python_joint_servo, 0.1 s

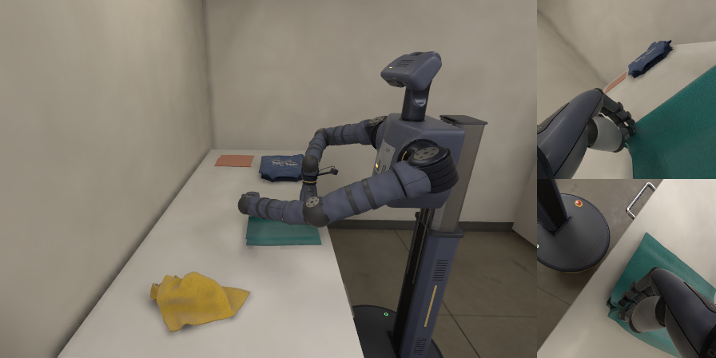R joints 64 53 -88 129 68 -78 -14, 338 -186 860, 0 -49 -87, 0 87 -49, 1, tips 12 38 124, 20 54 125, 1 54 126, -13 48 122, -28 49 110. L joints 61 -3 -76 39 130 -46 -86, 583 -185 860, 0 -50 -87, -1 87 -50, 0, tips 18 -44 122, 21 -58 127, 4 -54 126, -12 -48 122, -28 -50 109. Torso joints 708. Base. Camera 479 995 1487, 4 -93 -38, -100 -4 0
right.servo_j([1.121, 0.926, -1.543, 2.248, 1.180, -1.357, -0.238])
right.gripper.move(0.001)
right.move_thumb(0.012, 0.038, 0.124)
right.move_index(0.020, 0.054, 0.125)
right.move_middle(0.001, 0.054, 0.126)
right.move_ring(-0.013, 0.048, 0.122)
right.move_little(-0.028, 0.049, 0.110)
left.servo_j([1.070, -0.050, -1.321, 0.681, 2.274, -0.811, -1.496])
left.gripper.move(0.000)
left.move_thumb(0.018, -0.044, 0.122)
left.move_index(0.021, -0.058, 0.127)
left.move_middle(0.004, -0.054, 0.126)
left.move_ring(-0.012, -0.048, 0.122)
left.move_little(-0.028, -0.050, 0.109)
torso.move(0.708)
base.move(0.000, 0.000, 0.000)

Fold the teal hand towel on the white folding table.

right.servo_j([1.102, 0.950, -1.566, 2.227, 1.152, -1.345, -0.271])
right.gripper.move(0.000)
right.move_thumb(0.022, 0.081, 0.098)
right.move_index(0.019, 0.031, 0.113)
right.move_middle(0.005, 0.039, 0.118)
right.move_ring(-0.012, 0.048, 0.122)
right.move_little(-0.027, 0.049, 0.110)
left.servo_j([1.056, -0.141, -1.307, 0.527, 2.326, -0.840, -1.606])
left.move_thumb(0.021, -0.080, 0.099)
left.move_index(0.019, -0.029, 0.112)
left.move_middle(0.005, -0.041, 0.119)
left.move_little(-0.028, -0.051, 0.109)
